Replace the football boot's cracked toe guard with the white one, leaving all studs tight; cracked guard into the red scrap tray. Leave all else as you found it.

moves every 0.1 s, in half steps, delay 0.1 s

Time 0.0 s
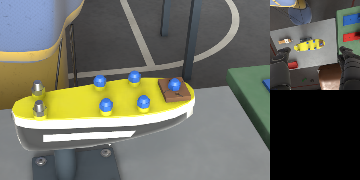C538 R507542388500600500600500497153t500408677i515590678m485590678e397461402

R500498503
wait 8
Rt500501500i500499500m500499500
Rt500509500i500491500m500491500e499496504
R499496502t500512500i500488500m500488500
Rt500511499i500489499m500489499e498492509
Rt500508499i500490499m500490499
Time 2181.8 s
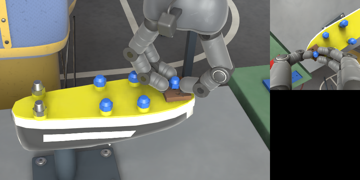C538 R520597381500600500411501545011t500483659i515516660m485516660e416464396

Ri500495500m500495500
Ri500495500m500495500
Ri500495500m500495500
Rt500501500i500499500m500498500
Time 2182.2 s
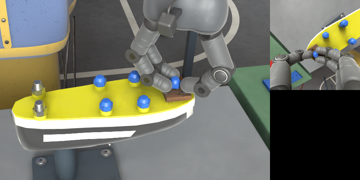C538 R520597381500600500411501545007t500481659i515510661m485511661e416464396

R502498501500498500500t500503499i500499499m500499499
Rt500505498i500498498m500498498
R502498501500496500500t500505497i500497497m500496497
Rt500502498i500499498m500498498
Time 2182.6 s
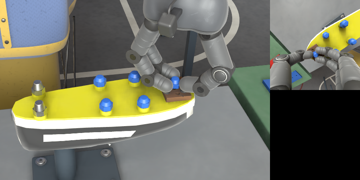C538 R520597381500600500410501544005t500484658i515510660m485511660e416464396

Rt500498500i500505500m500504499
Rt500494501i500510501m500509500
Rt500494501i500510501m500509500
Rm500507501
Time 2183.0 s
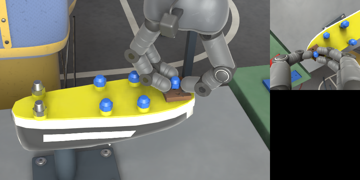C538 R521597381501600500410501543013t500481658i515516660m485517660e416464396

Ri500503500m500503500
hold
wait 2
R499498502500502500500
R500498503500506500500t500505500i500496500m500496500
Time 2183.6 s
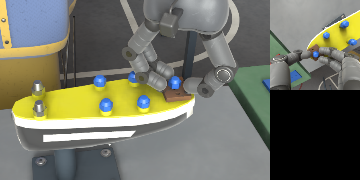C538 R521597381500600500410501543021t500477658i515521660m485521660e416464396

R500498503t500506500i500495500m500495500
Ri500495500
Rt500504500i500495500m500495500
Ri500495500m500495500
